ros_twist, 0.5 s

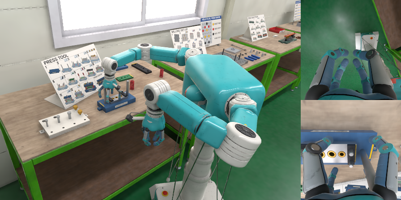R 534 -280 65, 1 -1 -100, 97 -26 1, 101, tips 0 -57 123, 58 0 123, 0 57 123, -57 0 123. L 402 291 215, 1 0 -100, 65 -76 1, 19, tips 0 16 123, 16 0 123, 0 -16 123, -16 0 123. Base. Camera 573 925 801, -20 -83 -53, -98 19 7

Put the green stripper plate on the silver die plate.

right_twist: {linear: {x: -0.005, y: -0.017, z: 0.136}, angular: {x: 0.00, y: 0.00, z: 0.00}}
right_gripper: {position: 0.101}
right_thumb: {thumb_x: 0.000, thumb_y: 0.000, thumb_z: 0.000}
right_index: {index_x: 0.000, index_y: 0.000, index_z: 0.000}
right_middle: {middle_x: 0.000, middle_y: 0.000, middle_z: 0.000}
right_ring: {ring_x: 0.000, ring_y: 0.000, ring_z: 0.000}
left_twist: {linear: {x: 0.000, y: 0.000, z: 0.000}, angular: {x: 0.00, y: 0.00, z: 0.00}}
left_gripper: {position: 0.018}
left_thumb: {thumb_x: 0.000, thumb_y: 0.000, thumb_z: 0.000}
left_index: {index_x: 0.000, index_y: 0.000, index_z: 0.000}
left_middle: {middle_x: 0.000, middle_y: 0.000, middle_z: 0.000}
left_ring: {ring_x: 0.000, ring_y: 0.000, ring_z: 0.000}
cmd_vel: {linear: {x: 0.000, y: 0.000}, angular: {z: 0.000}}
